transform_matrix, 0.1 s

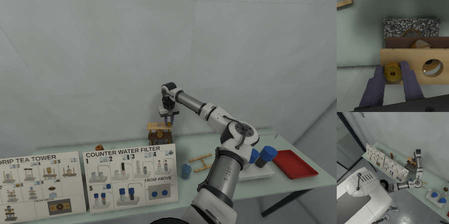R 793 11 246, 0 -1 -100, -31 95 -1, 25. Base. Camera 258 2 701, 82 2 -57, 2 -100 0
matrix: -0.950 -0.311 0.001 0.793 -0.311 0.950 -0.005 0.011 0.001 -0.005 -1.000 0.246; gripper: 0.025
base: 0.000 0.000 0.000

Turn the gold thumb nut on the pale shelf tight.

matrix: -0.998 0.059 -0.001 0.793 0.059 0.998 -0.005 0.010 0.001 -0.005 -1.000 0.246; gripper: 0.000
